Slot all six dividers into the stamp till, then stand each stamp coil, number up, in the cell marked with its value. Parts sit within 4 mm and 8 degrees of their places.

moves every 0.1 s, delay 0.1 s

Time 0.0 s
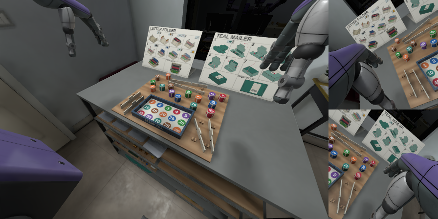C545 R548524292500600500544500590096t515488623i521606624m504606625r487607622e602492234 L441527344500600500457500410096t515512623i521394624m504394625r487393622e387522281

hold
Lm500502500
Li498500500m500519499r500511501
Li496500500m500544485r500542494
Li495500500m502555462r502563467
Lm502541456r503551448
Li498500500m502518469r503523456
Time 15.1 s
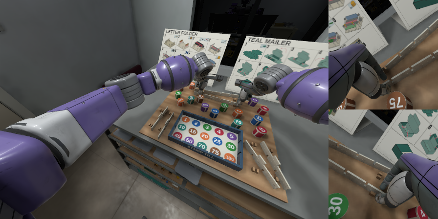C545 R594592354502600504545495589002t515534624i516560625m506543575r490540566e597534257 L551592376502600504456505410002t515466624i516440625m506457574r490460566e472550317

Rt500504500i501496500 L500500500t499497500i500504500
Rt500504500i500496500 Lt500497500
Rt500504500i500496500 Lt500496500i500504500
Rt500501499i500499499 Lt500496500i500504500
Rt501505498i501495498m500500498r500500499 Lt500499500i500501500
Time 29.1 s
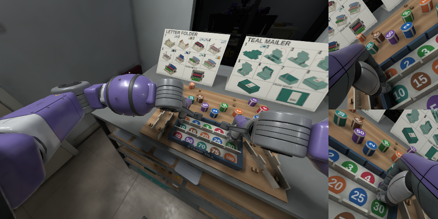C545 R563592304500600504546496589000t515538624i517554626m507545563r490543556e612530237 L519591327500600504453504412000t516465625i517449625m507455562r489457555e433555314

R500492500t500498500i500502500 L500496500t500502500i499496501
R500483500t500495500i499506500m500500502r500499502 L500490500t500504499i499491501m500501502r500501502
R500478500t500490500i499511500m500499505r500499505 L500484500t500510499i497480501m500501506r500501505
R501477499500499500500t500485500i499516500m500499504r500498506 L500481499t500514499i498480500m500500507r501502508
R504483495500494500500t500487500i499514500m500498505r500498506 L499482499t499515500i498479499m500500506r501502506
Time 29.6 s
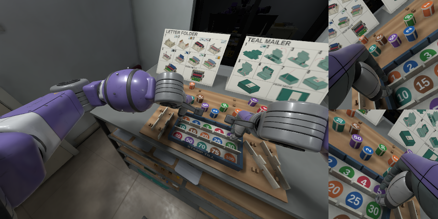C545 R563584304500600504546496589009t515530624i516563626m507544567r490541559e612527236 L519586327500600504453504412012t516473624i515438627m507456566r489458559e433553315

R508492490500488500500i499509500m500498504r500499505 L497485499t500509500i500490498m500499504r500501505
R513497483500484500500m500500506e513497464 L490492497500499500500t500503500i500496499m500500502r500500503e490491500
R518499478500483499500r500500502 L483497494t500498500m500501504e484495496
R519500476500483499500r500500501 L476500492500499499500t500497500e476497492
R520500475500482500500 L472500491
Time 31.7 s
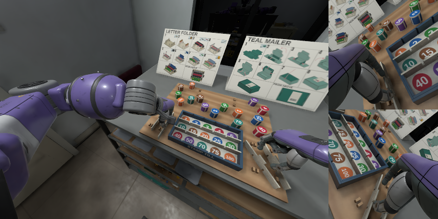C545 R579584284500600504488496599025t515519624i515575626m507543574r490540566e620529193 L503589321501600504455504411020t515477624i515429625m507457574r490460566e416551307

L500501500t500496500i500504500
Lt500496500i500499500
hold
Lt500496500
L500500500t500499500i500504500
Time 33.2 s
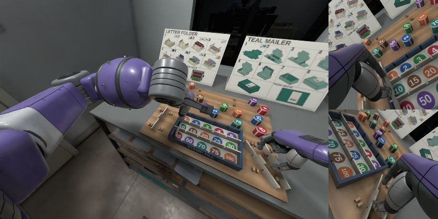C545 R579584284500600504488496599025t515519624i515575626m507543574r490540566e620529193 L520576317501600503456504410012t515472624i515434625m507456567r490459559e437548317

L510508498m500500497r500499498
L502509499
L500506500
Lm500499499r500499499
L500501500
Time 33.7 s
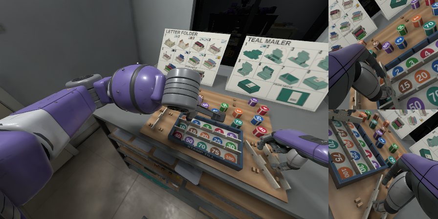C545 R579584284500600504488496599025t515519624i515575626m507543574r490540566e620529193 L525580316502600504456504410012t515472624i515434625m507456564r490458556e444551318

hold
hold
L499502500499501498500
L498504500498502497500
L498504501498502498500
L500504500499501499500
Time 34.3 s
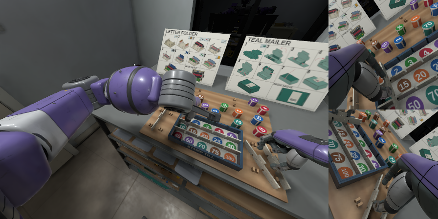C545 R579584284500600504488496599025t515519624i515575626m507543574r490540566e620529193 L524581316504600502455504411012t515472624i515434625m507455563r490457556e441552317

L501503500
L500503500
hold
hold
hold
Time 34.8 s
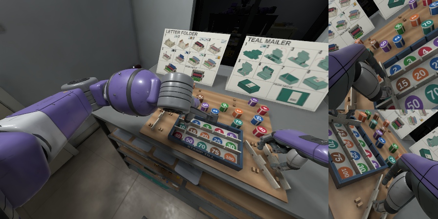C545 R579584284500600504488496599025t515519624i515575626m507543574r490540566e620529193 L524583316505600501454503411012t515472624i515434625m507455563r490457556e440553316

R500506500t500505500i500494500 L500503500
R499512500501499501500 L500506500
R499513500t500505500i500494500 L500507500
R500510500500500500500t500504500i500494500 L500507500
R500506500t499504500i500494500 L500507500
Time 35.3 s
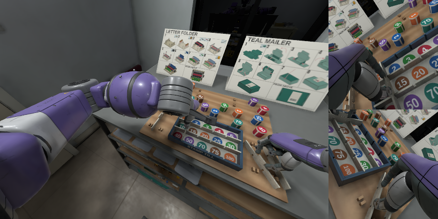C545 R579589284499600504487496599016t515525624i515568626m507543574r490540566e620530193 L524585317505600501454503411012t515472624i515434625m507455563r490457556e439554316

Rt499504500i500494500 L500506500
Rt500505500i500499499
Rt500502499i501494498
Rt501506498i502490497m500500498r500500499
Rt501510497i502486496m500500497r500500497
Rt501511497i502486496m500500497 L500500500t500491498i501508498
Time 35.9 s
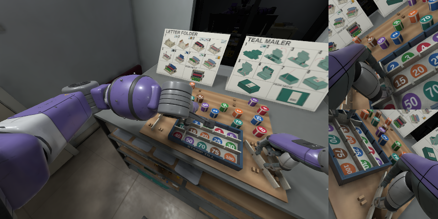C545 R579589284499600504487496599013t515526624i515566625m507543574r490540566e620530194 L524587316505600501454503411012t515472624i515434625m507455563r490457556e439555316

Ri502487497m500500497r500500497 L500501500t500497499i501503499
R500501499m500500497r500500497 Lt500501500i500499500
R500495500m500500497 Li500499500
R500487500m500500497r500501497 L500500500t500502500i500499500
R500477501 L500494500t500503500i500498500
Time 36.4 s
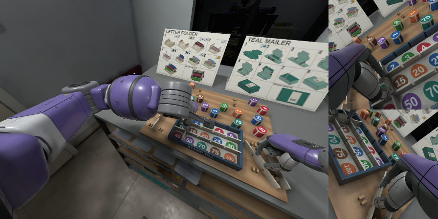C545 R579588284499600504488496599013t515526624i516564626m507543569r490540561e620530194 L524587316505600501454503411014t515473624i515432625m507455563r490457556e439555316

R498473501500502500500m500500497r500501497 L500487500t500507500i500494500m500500502r500501502
R493477505500508500500e500488511 L498485501t500507500m500501506r500501505e501489503
R487484510500513500500m500500497r500501498 L495487503r500501506
R481492515500515500500 L485492508m499500506r500501506
R476497519500516500500 L475497513501500501500m499500506r500501505
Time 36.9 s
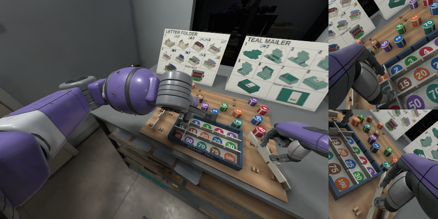C545 R576577286500600504498496600013t515526624i516564626m507544565r490541557e620525198 L523581317505600501454503411024t515480624i515426625m507456568r490458560e439552317

R472500520500517500500m500501499r500501499 L464500519r500501504
R472500520500517500500 L459501522501500501500m500500502
R475500519500517500500 L459500521m500500501
R478501517500516500500e483491550 L463500519501500501500e458484480
R483503513500514500500 L471502515
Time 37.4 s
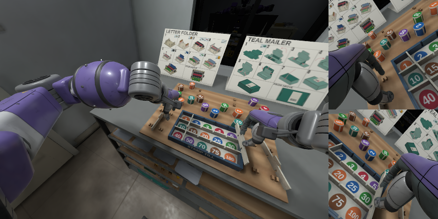C545 R563576296501600504529496596013t515526624i516564626m507544563r490543556e616522225 L505581326503600503454504411025t515481624i515425625m506456573r490460566e417547309

R489505508500511499500 L482505510
R495508504500506500500 L493508504500500501500
R499510501500502500500 L498509501
L500506500
R500502499
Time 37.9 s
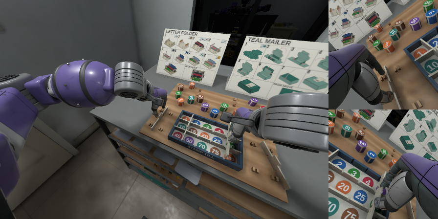C545 R557580300502600504544496590013t515526624i516564626m507544563r490543556e610522238 L496584331502600504454504411025t515481624i515425625m506457574r490460566e408544303

hold
hold
R501502500501501502500
R501504500502502504500
R501504500502501503500
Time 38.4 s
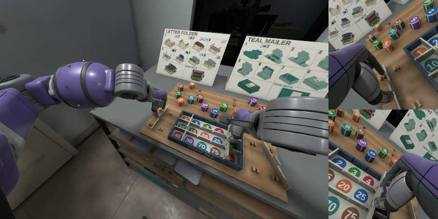C545 R557581300500600505545496589013t515526624i516564626m507544563r490543556e611523237 L496584331502600504454504411025t515481624i515425625m506457574r490460566e408545303

R501504500
R500504500
R500503500t502511498
hold
hold
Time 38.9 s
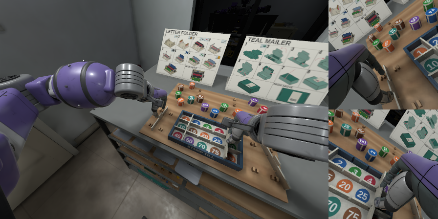C545 R557582300498600506546496589013t515526624i516564626m507544563r490543556e611524236 L496584331502600504454504411025t515481624i515425625m506457574r490460566e408545303

hold
R500503500 L500506500t500496500i500505500
R500506500 L500512500
R500508500 L500513500t500496500i500505500
R500508500 L501510500t500497500i500505500
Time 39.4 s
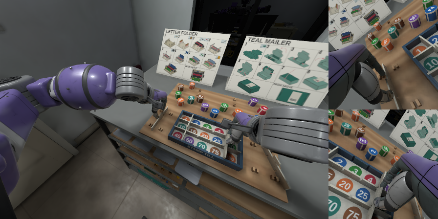C545 R557584300498600506546495589013t516526624i516564626m507544563r490543556e611525237 L496587331501600504454504411021t515478624i515428625m506457574r490460566e408546303

R500507500 Lt500497500i500505500
R500506500 L500502500t500497500i500505500
R500504500 Li500501500
Lt500497501
Li500499500
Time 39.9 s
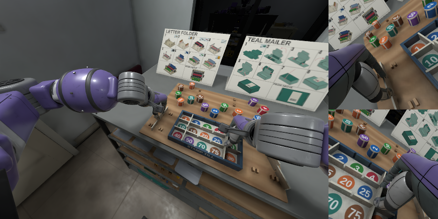C545 R557587300498600506546495589014t516526624i516564626m507544563r490543556e611527237 L496589331502600504454504411015t515474624i515433626m506457574r490460566e408547303

Lt500499500
Rt501509498i501492498 Lt500498499i501506499
Rt500503499i500497499 Lt500493498i501511498m500500497r500500498
R500502500t500499500i500501500 L500500500t500489497i501513496r500500497
Rt500498500i500501500 L500493500i501512497m500500497
R500500500t500498500i500501500 L500485500t501489497m500500497r500500497
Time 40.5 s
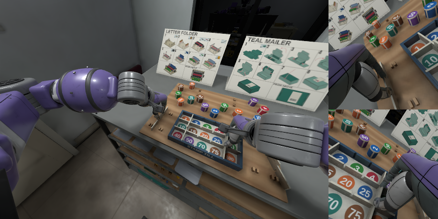C545 R557587300498600506546496589015t516525624i516565626m507544563r490543556e611527237 L496589331502600503454504411012t515473624i515435625m506456571r490460563e408546303

R500494500t500497500i500502500 L502476500t501488497m500500497r500500497
R501487500t500494500i500507499m500500502r500499502e499490499 L505472498m500500497
R503484498500499500500t500493500i500509499m500499506r500499505 L514477492m500500497r500500497
R507487496500497500500t500496500i500507500m500498507r500499505 L524487487
R519493490500493499500t499499500m499499507r500499506 L536494482500499500500m500500497r500499497
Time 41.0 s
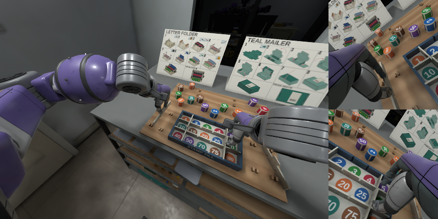C545 R558582300498600506545496589025t516518624i516573625m507544567r490542559e612525236 L500578329502600504454504411012t515472624i515434625m506456567r490460559e412544306

R532497485500490499500m499500505r500499505 L543498478e553509524
R542500479499488499500m500501504r500499504 L546500475e557507521
R545500476499488499500t500501500 L544500476m500499498r500499499e558506515
R545500476499488499500r500500501 L543500477e557505510
R544500478499488499500r500500501 L541500479e552497507
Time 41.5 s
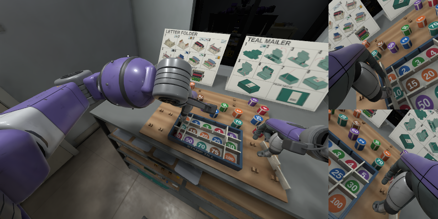C545 R578581290499600504526496596026t515519624i516575626m507544574r490540565e620525210 L523576317502600504455504411013t515472624i515434625m506456563r490458557e439548317

R533502484500490499500 L531502484r500499499e537491504
R522504489500492499500 L520505489e524494501
R510507495500495499500 L509508495
R503509498 L502510499
R500507500
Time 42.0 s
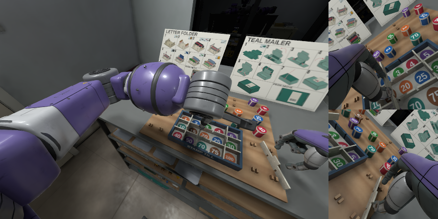C545 R591583284500600504512496599026t515519624i516575626m507544574r490540566e619528189 L535579311502600504455504411013t515472624i515434625m506455563r490457555e457547320

L500502500500499500500
L500500500
hold
L500501500500500499500
L499502501499500497500
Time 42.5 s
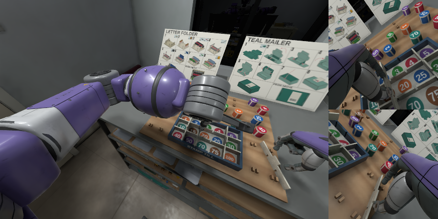C545 R591584284500600504512496599026t515519624i516575626m507544574r490540566e619529189 L535580311502600504456504410013t515472624i515434625m506455563r490457555e457548319

L498504502498500496500
L499504501498500497500
L500504500
L500504500
L500504500
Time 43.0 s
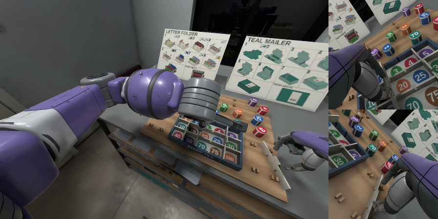C545 R591584284500600504512496599026t515519624i516575626m507544574r490540566e619529189 L535582311506600502456504410013t515472624i515434625m506455563r490457555e453550319

hold
hold
hold
R500506499t500504500i500495500 L500503500
R499512499499500499500 L500505500
R499514499t500504500i500495500 L500507500
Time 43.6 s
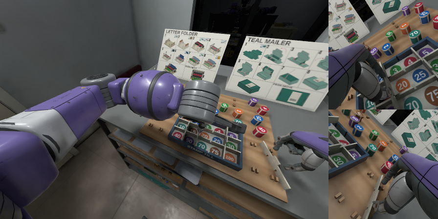C545 R591585284500600504512496599024t515520624i516574626m507544574r490540566e619529189 L535583311506600502456504410013t515472624i515434625m506455563r490457555e453551319

R500511500t500504500i500495500 L500508500
R500506500i500495500 L499508500t502490498i502512497
Rt500503500i500494500 L499510501
Rt500504500i500499499 L500510501
hold
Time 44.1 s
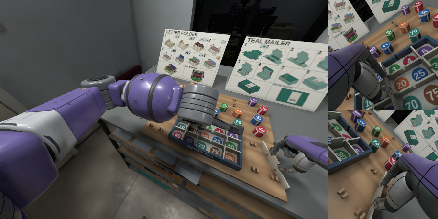C545 R591589284501600504512496599017t515524624i515568626m507544574r490540566e620530190 L535585312507600502456505410012t515471624i515433626m506455563r490457555e453552319

Rt500505500 L500510500500500500500
Rt500504500i499500500
Rt500501500i500498500 L500509500
Rt500504499i501493499m500500498r500500499 L499503500
Rt501508497i502489497m500500497r500500497 L499497500
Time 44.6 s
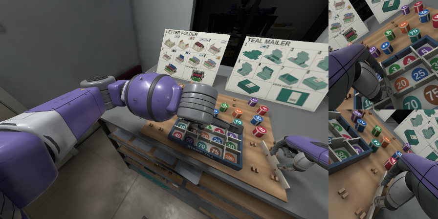C545 R591589284501600503512496599013t515528624i515569625m507544574r490540566e620530190 L535585312507600501456504410012t515471624i515433626m506455563r490457555e453552319

Rt500509497i501489497m500500497
Rt500510497i501489497m500500497r500500497 L500498500t500489497
Rt500510498m500500497r500500497 L500501500
Rm500500497 L500503500
Rt501510498m500500497r500500497 L500504500
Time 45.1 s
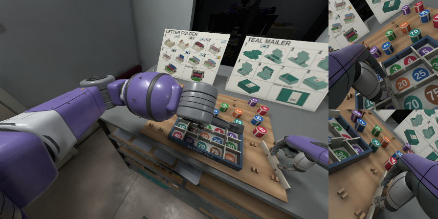C545 R591589283501600503512496599012t515529623i515567625m507544570r490541562e620530190 L535584311507600501456504410013t515472624i516434626m506455563r490457555e452552318

L500504500
Rm500500497r500501497
hold
Rm500500497r500501498
hold
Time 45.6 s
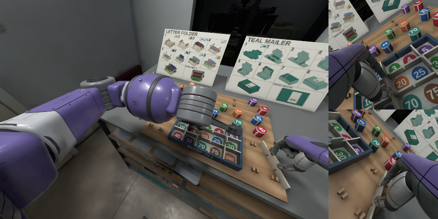C545 R591589283501600503512496599012t515529624i515567625m507544565r490541558e620530190 L535586311507600501456504410013t515472624i516434626m506455563r490457555e452553318

hold
Rm500501499r500501499 L501502500
L501504500e499498501
L501504500
L501503501
hold
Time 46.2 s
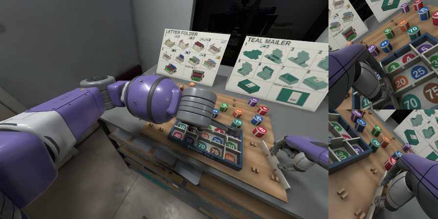C545 R591589283501600503512497599012t515529624i515567625m507545563r490543556e620530190 L535587311507600501456504410013t515472624i516434626m506455563r490457555e452552318

hold
L500500500
hold
Lt501491498i501508498
L500501500t500497499i500503499
R500501500 Lt500501500i500499500
R500496500 Lt500502500i500499500
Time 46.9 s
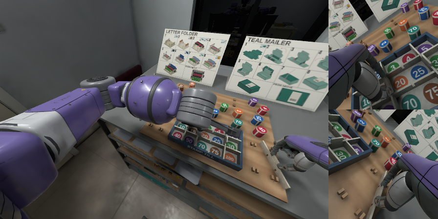C545 R591589283501600503512496599012t515529624i515567625m507545563r490543556e620530190 L535587311507600501456504410013t515473624i515433626m506455563r490457555e452552318

R500489500 L500500500t500502500i500498500
R500480500 L500493500t500503500i500498500
R499475501 L500486501500501500500t500507500i500494500m500500502r500501502
R493476504501502500500 L499484503500503500500t500509501i500491500m500501506r500501505
R486481507500505500500e501489515 L498488509500505500500r500502507e497495500
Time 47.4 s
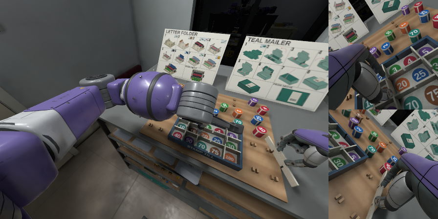C545 R590580284501600504512496599012t515528624i515567625m507545563r490543556e619529189 L535583312507600501455504411021t515478624i515428626m506455564r490458557e452551319

R477490512500506500500 L495494522500510501500t500504500m500500506r500502506e479492500
R470496516500507500500 L491498536500515501500i500499500m500500506r500501505e465489498
R464500519500507500500 L488499546500517501500e461490496
R462501520499507500500 L487501551500517501500r500500502e467493495
R462500520500507500500 L487500554501517501500m500500501e473494495
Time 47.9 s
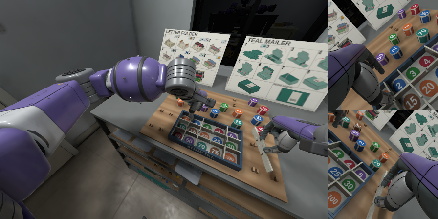C545 R575577291501600504524496597012t515528624i515567625m507545563r490543556e620522206 L531581328504600500435503424029t515483624i515422626m506456573r490460565e440546318

R461500520500507500500 L486500555501517501500r500500501e481495496
R461500520500508500500 L486500555501518501500e489495498
R463500520500507500500 L487500553501517501500e500495501
R465500518500507500500 L487499552501517501500
R471501514500507500500 L489500547501517501500
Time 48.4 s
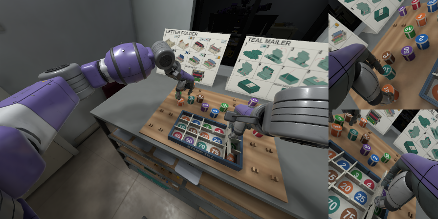C545 R553577303502600503538496592012t515528624i515567625m507545563r490543556e608517241 L522581360502600499413501451029t515483624i515422626m506456574r490460566e434543317

R480504510501506500500 L491502537501516501500
R489507506501504500500 L494504523501512501500
R495508502 L497507512502507501500
R499508501 L499509504
L500507501
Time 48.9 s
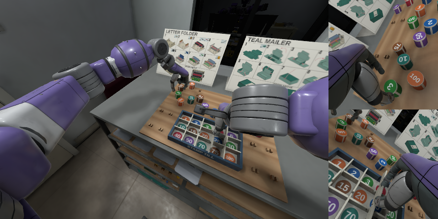C545 R546579306502600504544496589012t515528624i515567625m507545563r490543556e602519250 L519583371500600500405500468029t515483624i515422626m506456574r490460566e440543318

R500502500 L500503500500500500500
hold
hold
R501501498500500504500
R501502497500500507500
